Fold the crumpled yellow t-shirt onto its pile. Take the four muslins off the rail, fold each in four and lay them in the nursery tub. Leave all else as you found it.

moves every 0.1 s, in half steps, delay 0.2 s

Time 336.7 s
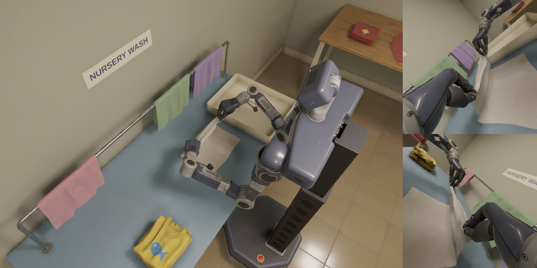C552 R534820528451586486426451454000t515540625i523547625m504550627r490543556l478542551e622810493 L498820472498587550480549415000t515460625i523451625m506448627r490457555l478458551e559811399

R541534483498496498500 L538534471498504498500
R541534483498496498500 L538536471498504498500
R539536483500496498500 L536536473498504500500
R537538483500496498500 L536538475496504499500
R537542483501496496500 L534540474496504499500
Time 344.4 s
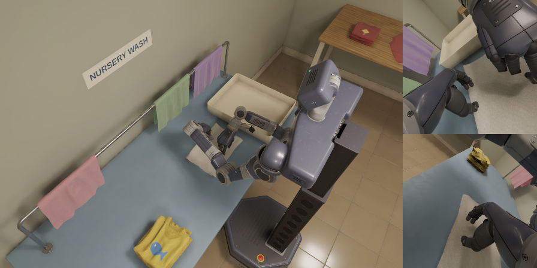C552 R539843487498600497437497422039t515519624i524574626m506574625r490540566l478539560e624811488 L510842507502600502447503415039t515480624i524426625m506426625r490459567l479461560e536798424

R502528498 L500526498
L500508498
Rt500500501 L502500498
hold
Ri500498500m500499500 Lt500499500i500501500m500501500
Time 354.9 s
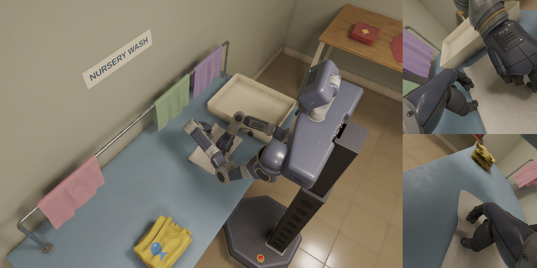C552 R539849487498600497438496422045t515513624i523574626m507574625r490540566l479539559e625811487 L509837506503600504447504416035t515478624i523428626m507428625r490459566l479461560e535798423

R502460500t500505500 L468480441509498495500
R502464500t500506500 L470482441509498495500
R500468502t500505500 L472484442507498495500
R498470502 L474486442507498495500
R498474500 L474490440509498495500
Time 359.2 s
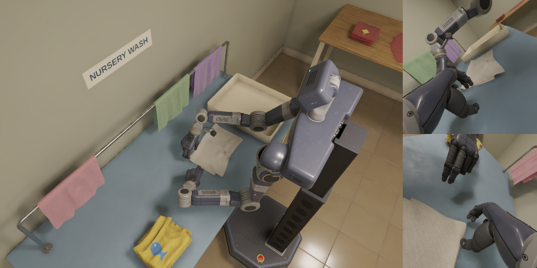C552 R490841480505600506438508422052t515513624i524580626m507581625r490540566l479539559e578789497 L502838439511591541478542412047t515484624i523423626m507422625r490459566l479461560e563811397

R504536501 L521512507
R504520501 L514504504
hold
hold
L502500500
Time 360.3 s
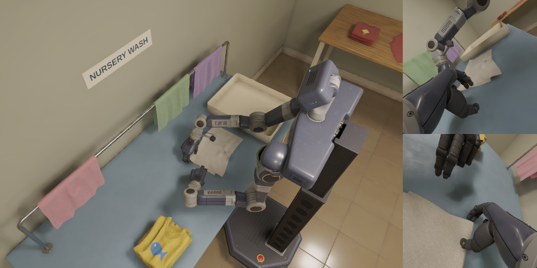C552 R491849480505600506438508422052t515513624i524580626m507581625r490540566l479539559e578790496 L506841441510591541478542412047t515484624i523423626m507422625r490459566l479461560e567812397

Rt500506500i500495500m500495500
Ri500495500m500495500
Rt500505500i500494500m500495500
Rt500504500i500494500m500495500 L504500501
Rt500504500i500494500m500495500
Rt500504500i500494500m500495500
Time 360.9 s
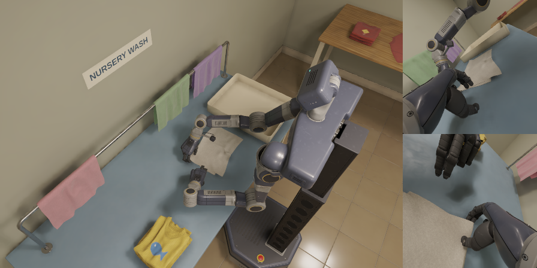C552 R491849480505600506438508422038t515520624i523572626m507573625r490540566l479539559e578790496 L506841441510591541478542412047t515484624i523423626m507422625r490459566l479461560e567812397

Rt500504500i500494500m500495500 L502498500
Rt500505500i500494500m500495500
Rt500505500i500494500m500495500
Rt500505500i500494500m500495500
Rt500505500i500493500m500495500
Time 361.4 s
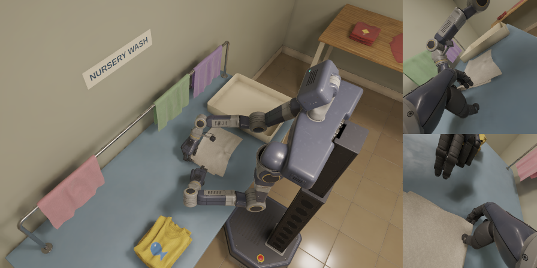C552 R491849480505600507438508422023t515526625i524563626m507566625r490540566l479539559e578790496 L506841441510591541478542412047t515484624i523423626m507422625r490459566l479461560e567812397

Rt500505500i500493500m500494500
Rt500506500i500493500m500494500
Rt500506499i500493499m500494499
Rt500506500i500492499m500494500
Rt500506500m500494500
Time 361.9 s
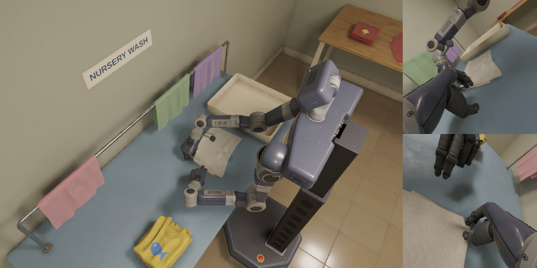C552 R491849480505600507438508422007t515533625i524553626m507557626r490540566l479539559e578790496 L506841441510591541478542412047t515484624i523423626m507422625r490459566l479461560e567812397

Rt500506500m500494500
Rt500505499m500493499
Rt500507498i499499500m499496498
Rt501514496i498496499m499493496r500500499l500500499
Rt502520493i497493497m499491494r500500497l501500497
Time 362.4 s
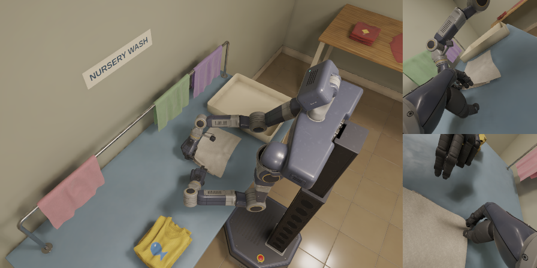C552 R491849480505600507438508422002t515534626i524549625m507553627r490540566l479539559e578789496 L506841441510591541478542412047t515484624i523423626m507422625r490459566l479461560e567812397

Rt503523492i497491496m499489494
Rr500500497l501501497
Rr500500497
Rr500500497l500500498
Rr500500497l500500498
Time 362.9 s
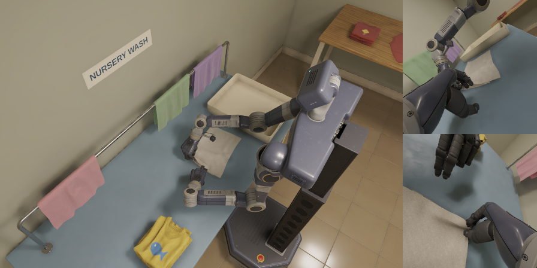C552 R491849480505600507438508422000t514536625i524549625m508553626r490540561l479540556e578790496 L506841441510591541478542412047t515484624i523423626m507422625r490459566l479461560e567812397

Rl500500498
R502486500r500501497l500501498
R502470500l500501498
R502462500
R502460500r499501499l500501499
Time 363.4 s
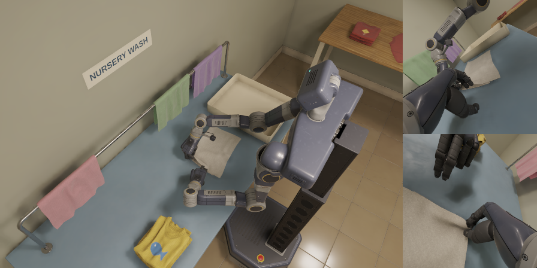C552 R490846480505600507438508422000t514536625i524549625m508553626r491541557l479540552e578790497 L506841441510591541478542412047t515484624i523423626m507422625r490459566l479461560e567812397

R502460500
R502460500r499502499l500501499
R502460500
R502460500
R502460500
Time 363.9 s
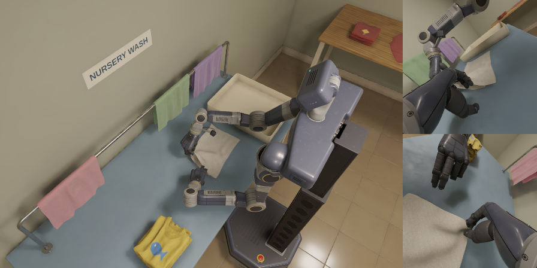C552 R490835480505600506438508422000t515537625i524549625m508553626r490543556l478542551e578789498 L506841441510591541478542412047t515484624i523423626m507422625r490459566l479461560e567812397

R502460500
R502460500
R504460501
R504472501e494488511
R502488500e495492509
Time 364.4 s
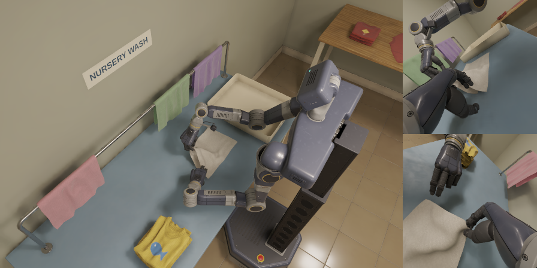C552 R490825480505600507438508422000t515537625i524549625m508553626r490543556l478542551e577787499 L506841441510591541478542412047t515484624i523423626m507422625r490459566l479461560e567812397

hold
hold
hold
hold
hold
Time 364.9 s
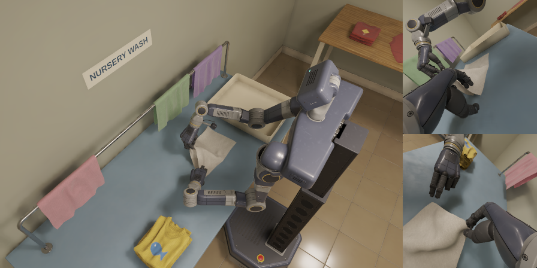C552 R490823480505600507438508422000t515537625i524549625m508553626r490543556l478542551e576786500 L506841441510591541478542412047t515484624i523423626m507422625r490459566l479461560e567812397

hold
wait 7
R503486506 L501496496507504511500t500508500i500492500m500492500
R502472512 L499494494513508524500t500509500i500491500m500491500
R500468514 L499492492514510528500
R500468512 L499492492514510530500
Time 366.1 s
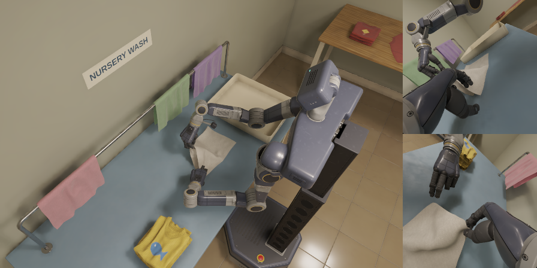C552 R490821481505600507438508422000t515537625i524549625m508553626r490543556l478542551e576786501 L505840441503589545472544415059t515490624i523416626m507416625r490459566l479461560e568812397

R500468514 L499494492514510530500
R502470514 L499494492514510528500
R502470514 L497494492514510528500
R500468514 L497494494514510528500
R500470512 L497494494514510528500
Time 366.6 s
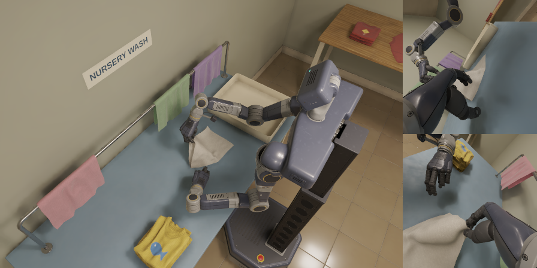C552 R490812485505600506438508422000t515537625i524549625m508553626r490543556l478542551e574782503 L504838439484580557451544425064t515493624i523414626m507413625r490459566l479461560e570812397

R502472512 L499496492513510526500
R503482508 L501498494508506515500
hold
L502498500
hold
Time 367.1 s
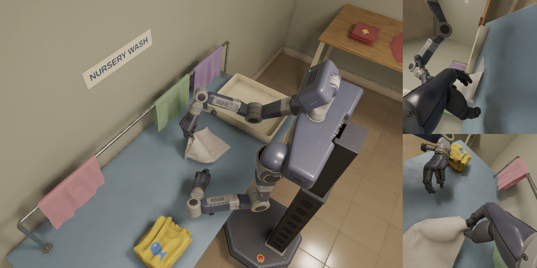C552 R490807487505600506438508422000t515537625i524549625m508553626r490543556l478542551e572780504 L502837438474571566439541432064t515493624i523414626m507413625r490459566l479461560e570812397

hold
hold
hold
hold
hold
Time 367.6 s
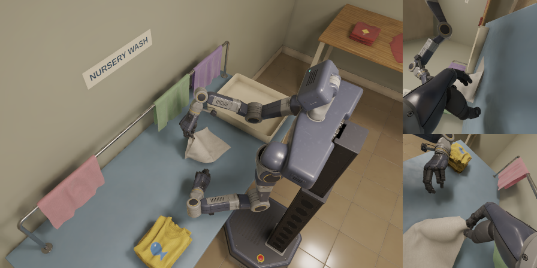C552 R489807487505600507438508422000t515537625i524549625m508553626r490543556l478542551e572780504 L502837438475571566439541432064t515493624i523414626m507413625r490459566l479461560e570812397

hold
hold
hold
hold
L492492499493492491500t500497500m500501500
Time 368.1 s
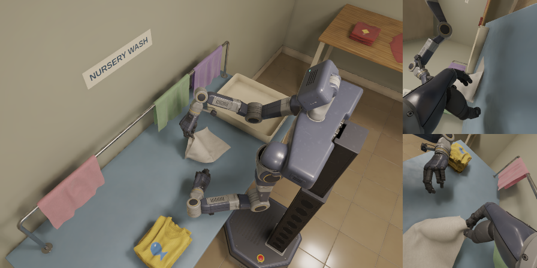C552 R489807487505600507438508422000t515537625i524549625m508553626r490543556l478542551e572780504 L502837438475571566439541432064t515493624i523414626m507413625r490459566l479461560e570812397

L484484500489486480500t501491500i500503500m500504500r500500499l500500499
L480482501487484476500t500497500i501500500m500501500r500501500
L479484503485484474500t500492500i500504500m500504500r500500499
L479486505485484474500t500502500i500502500m500501500r500500501l500500501
L479486507487482476500
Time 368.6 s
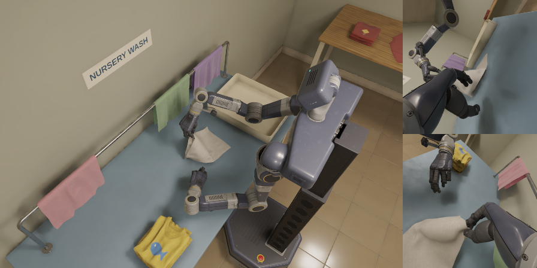C552 R489807487505600507438508422000t515537625i524549625m508553626r490543556l478542551e572780504 L498834437481581555455543422056t515487624i524415626m507416625r490460566l478461559e566812397

L479486509487482478500t500504500
L480488511485484476500
L480490513485484476500
L480492515487482476500
L478492515487482476500
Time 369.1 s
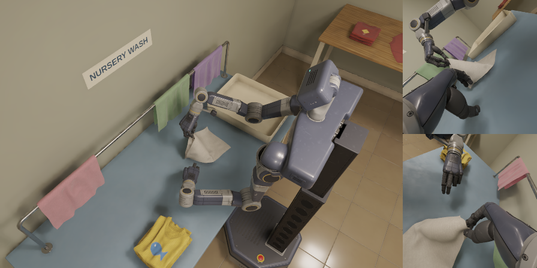C552 R489807487505600507438508422000t515537625i524549625m508553626r490543556l478542551e572780504 L492832440494591541479539411057t515489624i524417626m507417625r490460566l478461560e559811397

L478492515487484476500
L477494517485484476500
L477496517485484476500e464490499
L477496519489484474500
L475498521492486473500
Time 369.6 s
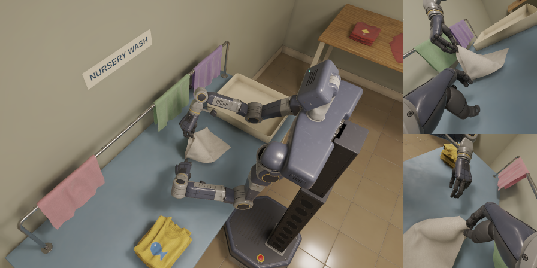C552 R489807487505600507438508422000t515537625i524549625m508553626r490543556l478542551e572780504 L486831444511595529502529404057t515489624i524417626m507417625r490460566l478461560e550809398

L474500529494488473500
L473502537496488471500
L474504545498490469500
L475504551500490470500
L478504554498490471500
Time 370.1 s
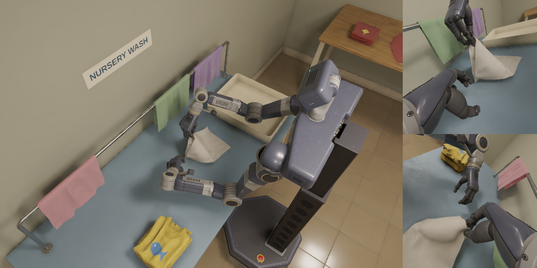C552 R489807487505600507438508422000t515537625i524549625m508553626r490543556l478542551e572780504 L479831452535590527521520404057t515489624i524417626m507417625r490460566l478461560e537804401

L482506556498490471500
L491508553498488469500
L499508550498488469500
L510510546499490476500
L521512539499492482500
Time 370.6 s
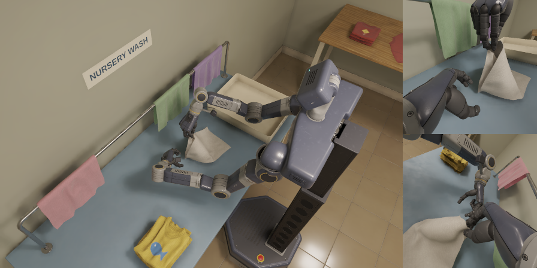C552 R489807487505600507438508422000t515537625i524549625m508553626r490543556l478542551e572780504 L475833467558576530535510407057t515489624i524417626m507417625r490460566l478461560e526797408

L540516534499496490500
L554522530501498496500
L555530526
L547534523
L526524514
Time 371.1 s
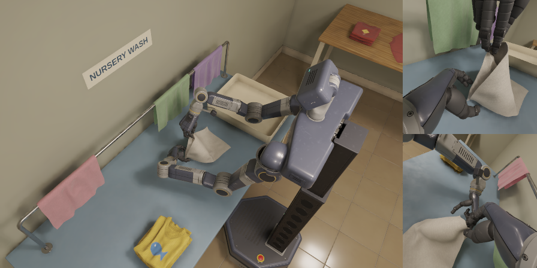C552 R490807487505600507438508422000t515537625i524549625m508553626r490543556l478542551e572780504 L486839477564570532539506408057t515489624i524417626m507417625r490460566l478461560e533801410

hold
hold
L502498498
hold
hold
L504496501
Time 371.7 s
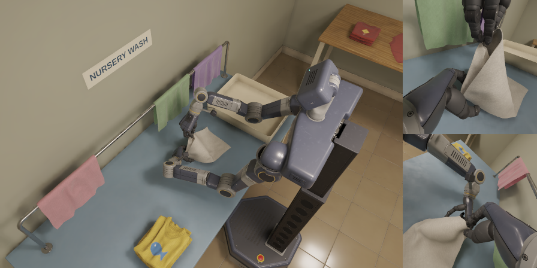C552 R489807487505600507438508422000t515537625i524549625m508553626r490543556l478542551e572780504 L489842478563570532539506408057t515489624i524417626m507417625r490460566l478461560e536802410

L504496499
hold
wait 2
Lt500495500i500505500m500505500
hold
Lt500495500i500505500m500505500
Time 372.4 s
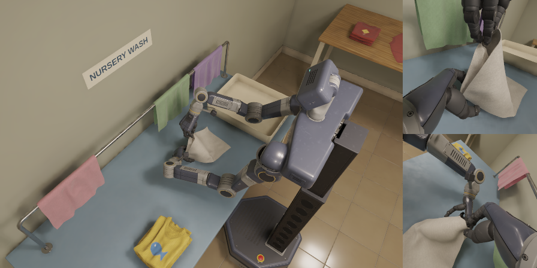C552 R489807487505600506438508422000t515537625i524549625m508553626r490543556l478542551e572780504 L489842478564570532539506408057t515489624i524417626m507417625r490460566l478461560e536803410

Lt500496500i500505500m500505500
Lt500496500i500506500m500505500
Lt500496500i500506500m500505500
Lt500496500i500506500m500505500
Lt500496500i500506500m500505500
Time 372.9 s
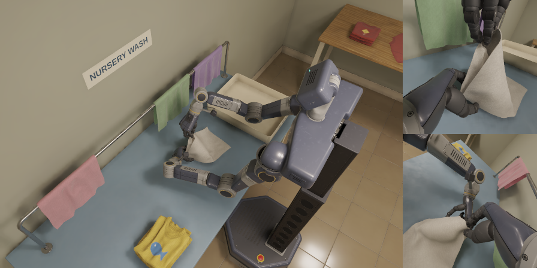C552 R489807487505600506438508422000t515537625i524549625m508553626r490543556l478542551e572780504 L489842478563570532539506408040t515482624i524427626m507426625r490460566l478461560e536803410

Lt500496500i500506500m500505500
Lt500496500i500506500m500505500
Lt500496500i500506500m500505500
Lt500496500i500506500m500505500
Lt499496500i500506500m500505500
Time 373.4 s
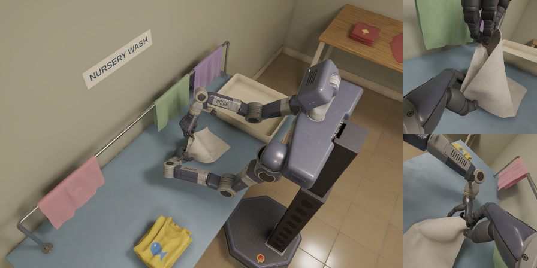C552 R489807487505600507438508422000t515537625i524549625m508553626r490543556l478542551e572780504 L489842478563570532539506408026t515476624i524436626m507434625r490460566l478461560e536803410

Lt499495500i500506500m500505500
Lt500495500i500507500m500506500
Lt500495500i500507500m500506500
Lt500495500i500507499m500506500
Lt500495500i500507498m500506500
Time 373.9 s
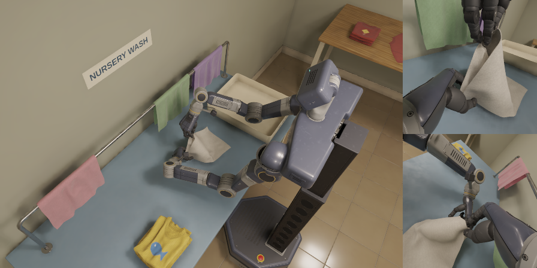C552 R489807487505600506438508422000t515537625i524549625m508553626r490543556l478542551e572780504 L489842478563570532539506408010t515469624i524446626m507442626r490460566l478461560e536803410

Lt500495500m500506500
Lt500494500m500506499
Lt500493499m500506499
Lt500492498i498504499m499505498r500500499l501500499
Lt501485495i497507497m498509495r500500497l501500498
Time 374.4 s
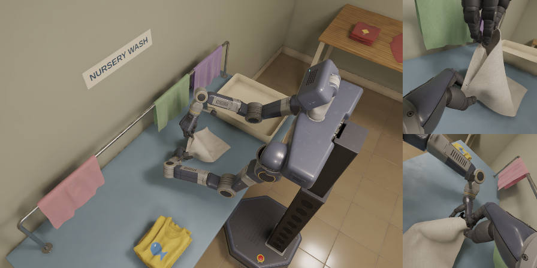C552 R489807487505600506438508422000t515537625i524549625m508553626r490543556l478542551e572780504 L489842478563570532539506408001t515466626i525451625m507449627r490460566l478461560e536803410

Lt502478492i496510496m498511494l501500497
Lt502477492m499511494r500500497
Lr500500497l500500497
Li496509496r500500497
Lr500500497l500500498
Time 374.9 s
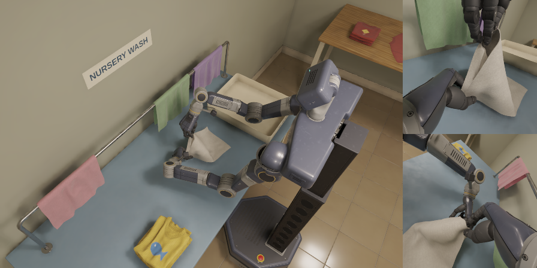C552 R489807487505600506438508422000t515537625i524549625m508553626r490543556l478542551e572780504 L489842478563570532539506408000t515466625i524452625m508450626r490460563l479461557e536803410

Lr500500497l501499498
Ll501499498
R511492508500504502500 L504486499499500504500r500499497l500499498
R531478524497512504500 L505458495496500514500l500500498
R547468539495520505500 L507438493493500519500l500499498
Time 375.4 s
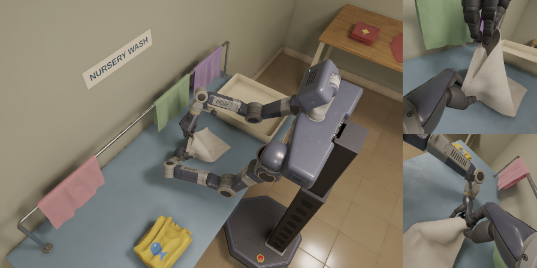C552 R490807488505600506437508423000t515537625i524549625m508553626r490543556l478542551e573781505 L489841478563571532539506408000t515465625i523451625m509450626r490459558l479459553e536803410

R551464539495522505500 L511432493491500521500r499499499l500499499
R548466535495522505500 L513432494491500521500
R543466528494522503500 L513432492493502521500r500498499
R539464524494522503500 L513434492495500520500
R536462519497520506500 L515436492496498518500
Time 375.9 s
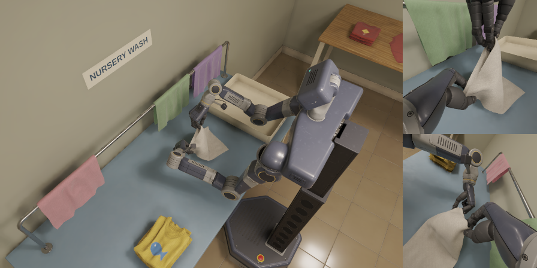C552 R502798497500600501422501437000t515537625i524549625m507552626r490543556l478542551e583789508 L490824476547585526538508408000t515465625i523451625m509450626r490458556l478458551e541805408

R537462513497520506500 L517436492498496518500
R537462509497520506500 L521436493498496518500r499500500
R535462507497518506500 L523438493498496516500
R533462507497518506500 L525438493498496516500
R534462505497518508500 L527436494498496516500
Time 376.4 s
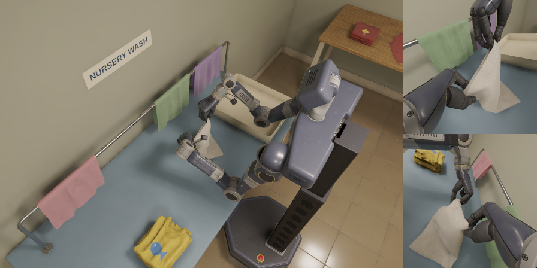C552 R511787501494600498412494453000t515537625i524549625m507551625r490543556l478542551e588793508 L494806474530592525540511409000t515465625i523451625m509450626r490457556l478458551e543806407

R534460503497518508500 L527436496498496516500
R534460503495518505500 L529438496500496518500
R534462505495518505500 L527438496500498518500
R532462504497516506500 L527438498498498514500
R531462506499514506500 L526438500498498512500
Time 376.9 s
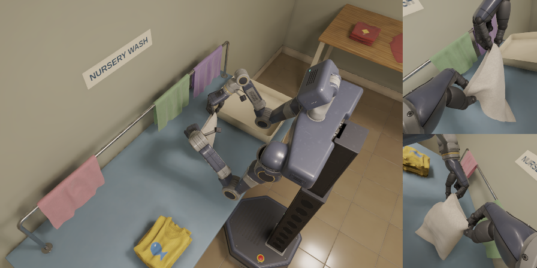C552 R520777502487599496406486470000t515537625i524549625m507551625r490543556l478542551e590794508 L501789473513596524541517410000t515465625i523451625m509450626r490457556l478458551e541805409

R531460508499512504500 L526440502501498510500
R533460507499512504500 L526440502501498510500
R533460507499512506500 L528438502501498510500
R531462506499512506500e498486526 L528438504499498510500
R531462506499512506500e503482539 L529440506499498510500
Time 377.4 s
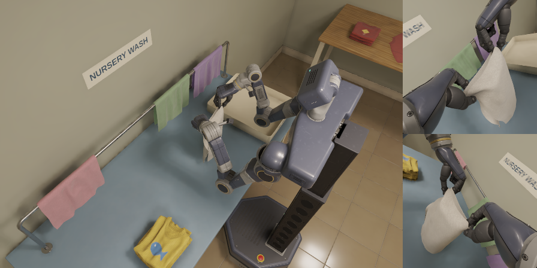C552 R528766504481598497404480483000t515538625i524549625m507551625r490543556l478542551e588792510 L507772473502597524541521411000t514465625i523451625m509450626r490457556l478458551e533799416

R531460508499512506500e502478541 L529440506500498512500e452458524
R531460506499512504500e502474541 L531438508500498512500e430444498
R531460506499510504500e509470550 L531438508501500510500e416428482
R526470504499508504500e514474546 L524454503501500508500e432436482
R514486502e509486525 L512478500e467468489
